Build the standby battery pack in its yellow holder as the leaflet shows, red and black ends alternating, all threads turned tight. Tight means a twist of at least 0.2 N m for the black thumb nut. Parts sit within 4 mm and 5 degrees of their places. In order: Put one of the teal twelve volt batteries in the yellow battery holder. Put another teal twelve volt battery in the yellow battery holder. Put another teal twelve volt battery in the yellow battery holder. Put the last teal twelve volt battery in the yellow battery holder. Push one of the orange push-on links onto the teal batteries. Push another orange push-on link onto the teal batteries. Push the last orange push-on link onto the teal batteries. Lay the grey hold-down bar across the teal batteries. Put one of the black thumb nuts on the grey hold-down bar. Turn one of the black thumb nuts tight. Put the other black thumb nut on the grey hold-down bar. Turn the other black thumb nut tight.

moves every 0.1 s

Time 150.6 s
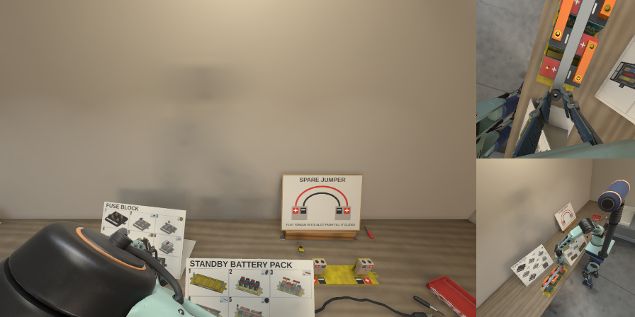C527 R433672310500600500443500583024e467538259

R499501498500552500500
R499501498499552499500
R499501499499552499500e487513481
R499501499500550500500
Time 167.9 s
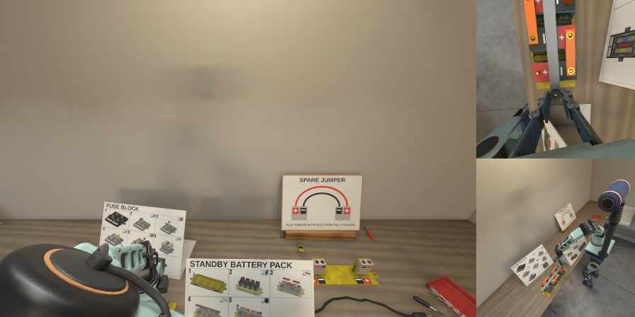C527 R433673310500600501487499599024e464540256

R499501499499518500500
R499501499499514500500
R499501499499513500500
R499501499500513500500
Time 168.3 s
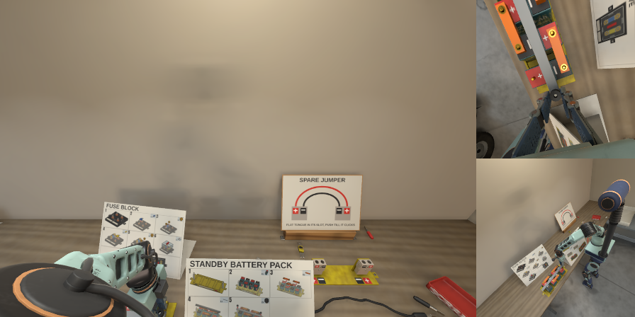C527 R433673310500600500511500599024e463541254

R499501499500513500500
R499501499499511500500
R499501499499508500500
hold
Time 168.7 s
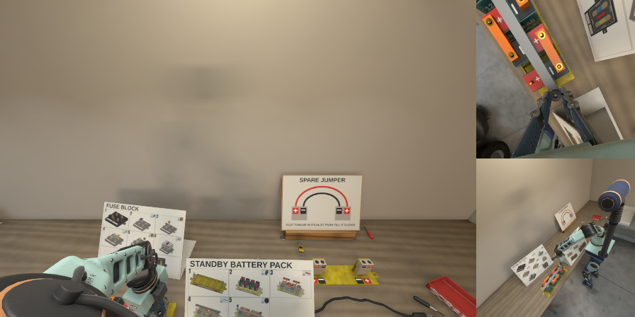C527 R433673310500600500526500597024e462542253

hold
R500502499500507500500
R500502499500514500500
R500502499499516500500
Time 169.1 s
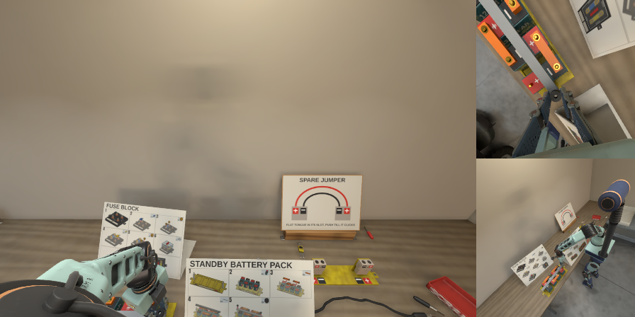C527 R433673310500600501537499593025e462542252

R500502498499516500500
R501501498500513499500
R501501498500509499500
hold
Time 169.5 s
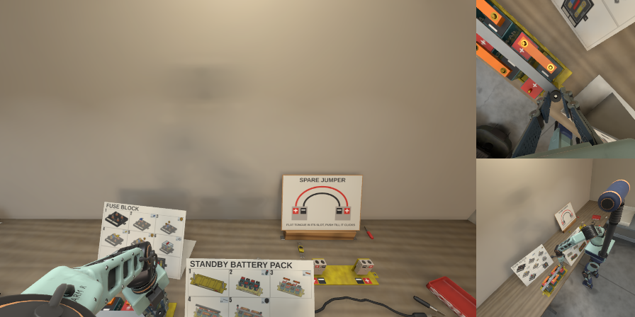C527 R433673310500600501554499584025e461544250

R501501498499501500500
hold
hold
R500501498499506499500
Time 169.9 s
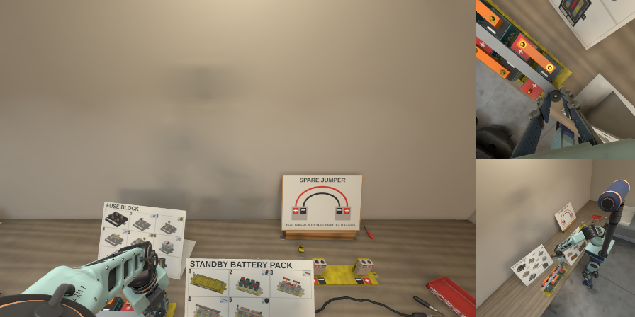C527 R433673310500600501556500583024e461544250

R500501498499512499500
R500501498500514500500
R501500498500513500500e497505493
R501500498499514500500
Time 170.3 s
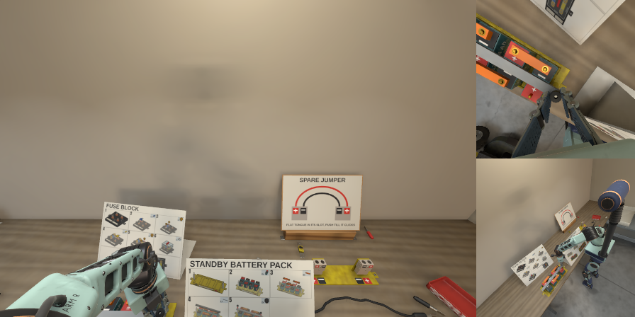C527 R433673310500600501569500572024e460545248

R501500497499515499500
R501500497499515499500
R500500497499514500500
R500500498499510500500
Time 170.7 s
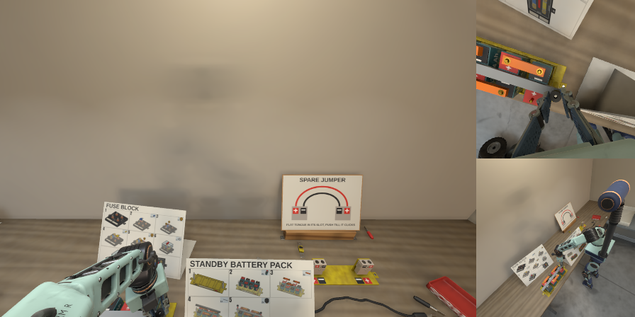C527 R433673310500600500584500554024e459547246

R500500498500505500500
R500500498500503500500
R500500498499502500500
R499500499499502499500
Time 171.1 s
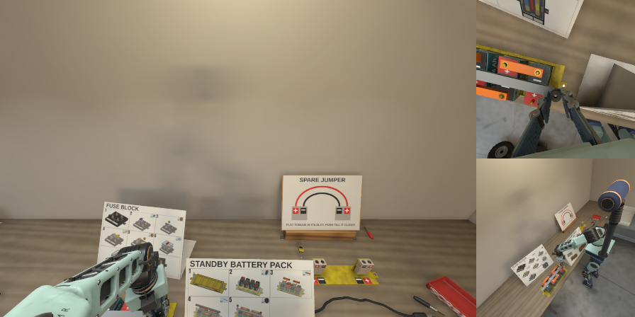C527 R433673310500600501588500548024e459547246

hold
R500500499500501500500
hold
hold
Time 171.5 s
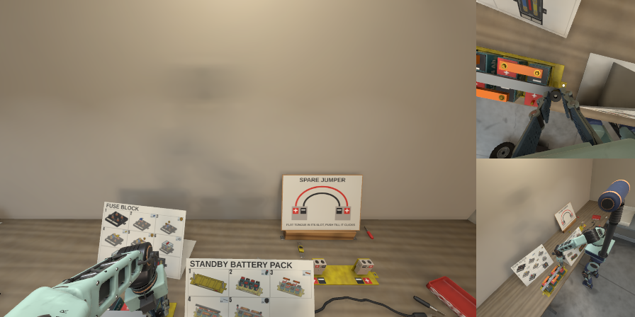C527 R433673310500600501588500547024e458548245

R500500499499500500510
R500500499499500500508
R500500499
hold
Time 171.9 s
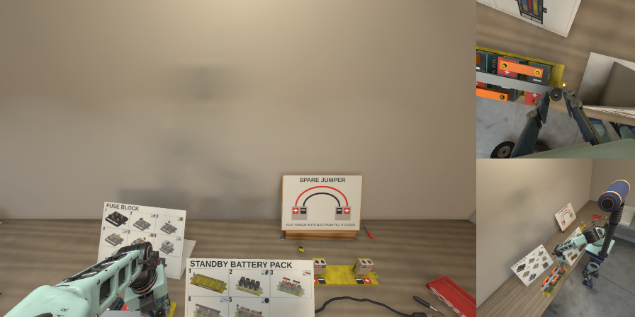C527 R433673310500600500589500546032e458548246

R500500500500493500500
R500500500500481500500
R500500500500468500500
R500500500501456500500
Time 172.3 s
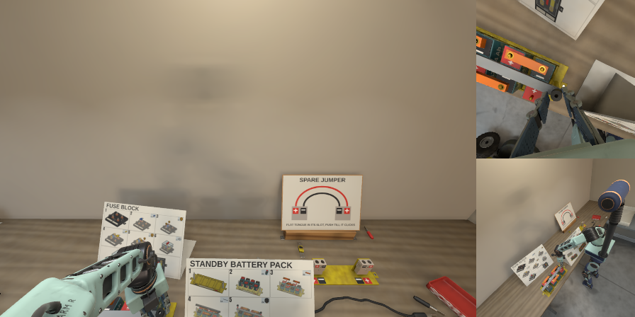C527 R433673310500600500578500563032e460546248

R500500500500449501500
R501500500500448501500e509489515
R501499501500447500500
R500500500500447500500
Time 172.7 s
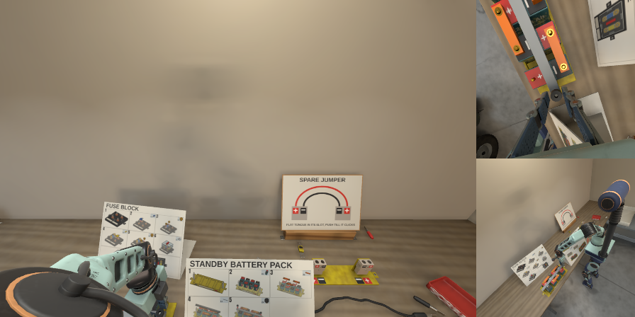C527 R433673310500600500503500600032e464541255

R499500500500452501500
R500500500500462501500
R500499500500476500500
R500499500500490500500
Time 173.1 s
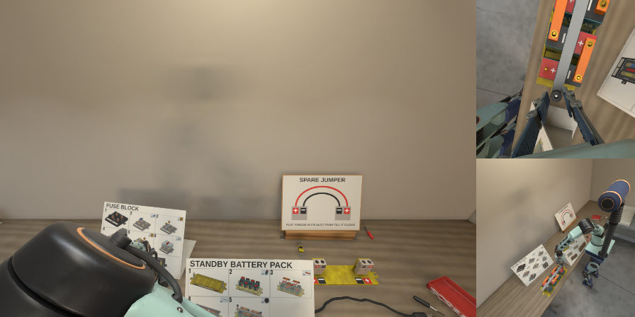C527 R433673310500600500447500585032e467538261

hold
hold
R500501500500501500478
hold
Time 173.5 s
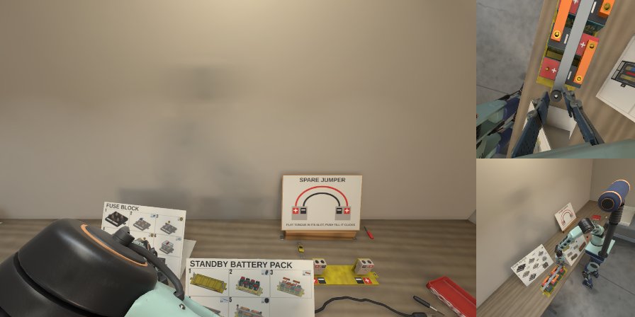C527 R433673310500600500446500584032e467538261

R500500500
hold
hold
hold
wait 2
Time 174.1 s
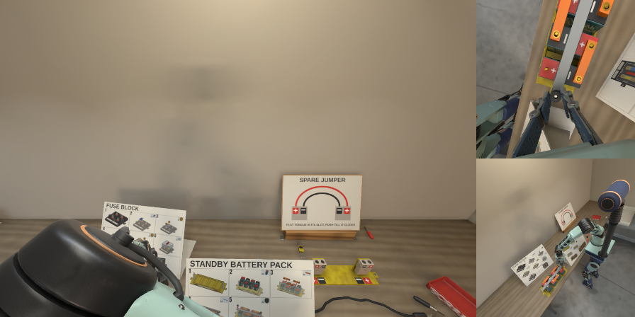C527 R433673310500600500446500584024e467538261

R501499499500507500500
R501499499500514500500
R501499499500517499500
R501500499500517499500
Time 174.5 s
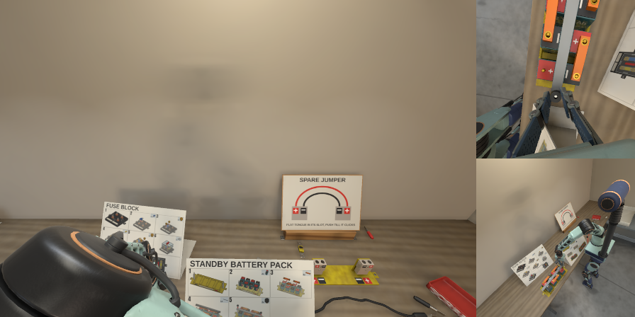C527 R433673310500600500457499590025e466538259

R501500499500513500500
R501500499499509500500
R501500499499506500500
R501499499500506499500
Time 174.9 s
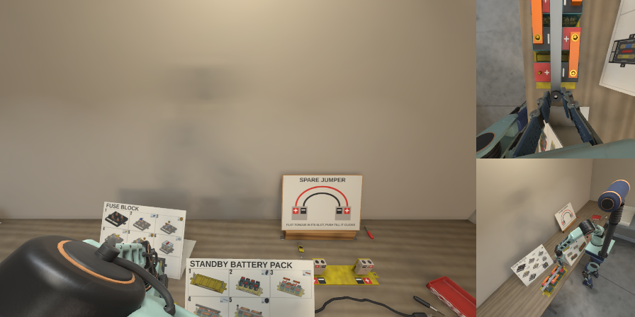C527 R433673310500600500473500596024e466539258

R501499499500506499500
R501500499500506500500
R501500499500508500500
R501500499499509500500
